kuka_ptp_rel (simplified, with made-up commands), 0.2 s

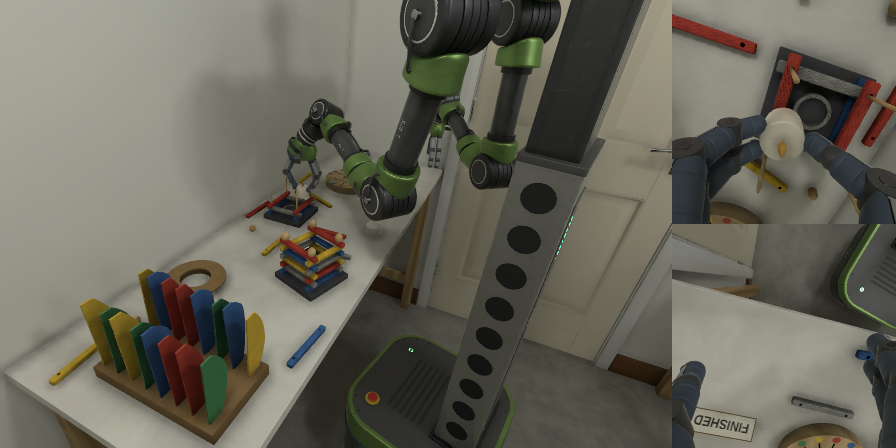R joints 37 -12 129 -13 -79 -161, 345 -451 902, 0 0 -100, -54 84 0, 126, tips 0 -75 145, 12 75 147, -12 74 147. L joints -25 9 105 -30 -87 -134, 530 73 892, -1 -1 -100, 89 45 -1, 30, tips 0 24 145, 12 -23 146, -12 -24 147. Torso joints 635. Base. Camera -204 877 1381, 52 -70 -50, -78 -62 5

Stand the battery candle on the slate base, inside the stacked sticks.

R: PTP_REL {A1 0.05, A2 -0.06, A3 0.09, A4 0.04, A5 0.01, A6 -0.03}
R: GRIP(125.8)
L: PTP_REL {A1 1.37, A2 1.00, A3 -3.24, A4 0.86, A5 2.88, A6 -0.59}
L: GRIP(15.1)
L: SET_thumb({thumb_x 0.0, thumb_y -2.7, thumb_z -1.6})
L: SET_index({index_x 0.0, index_y 2.8, index_z -0.8})
L: SET_middle({middle_x 0.0, middle_y 1.9, middle_z -1.6})
